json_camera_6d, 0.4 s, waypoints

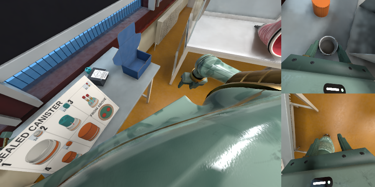R 274 -43 575, 2 33 94, 99 10 -5, 60. L -551 235 547, 24 -19 95, 94 31 -17, 60. Base. Camera 1477, 0 -49 -87
{"right": {"position": [0.274, -0.043, 0.575], "rotation": [0.109, -0.938, 0.329, 0.994, 0.098, -0.051], "gripper": 0.060}, "left": {"position": [-0.551, 0.235, 0.547], "rotation": [0.262, -0.933, -0.247, 0.936, 0.308, -0.172], "gripper": 0.060}, "base": [0.000, 0.000, 0.000]}

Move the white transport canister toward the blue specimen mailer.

{"right": {"position": [0.274, -0.043, 0.575], "rotation": [0.109, -0.938, 0.328, 0.994, 0.098, -0.050], "gripper": 0.060}, "left": {"position": [-0.581, 0.207, 0.405], "rotation": [0.183, -0.960, -0.213, 0.969, 0.213, -0.128], "gripper": 0.050}, "base": [0.000, 0.000, 0.000]}
